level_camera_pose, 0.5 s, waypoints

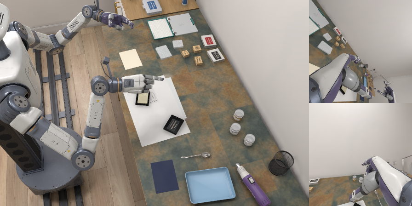R -22 1000 836, 63 63 46, 77 -56 -31, 72, tips 15 -12 123, 15 106 124, 6 43 74, -10 40 66, -21 39 60. L -175 1024 1225, 40 -17 -90, -89 -28 -35, 96, tips 15 12 123, 23 -106 124, 6 -106 125, -10 -40 66, -21 -39 60. Base. Camera 1321, 0 81 58, 100 1 0
R495750459563563546577444469072t500500500i500500500m500500500r500500500l500500500 L456756556540483410411472465096t500500500i500500500m500500500r500500500l500500500 B500500500

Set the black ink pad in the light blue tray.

R494771475544584531582448524071 Ll501500500
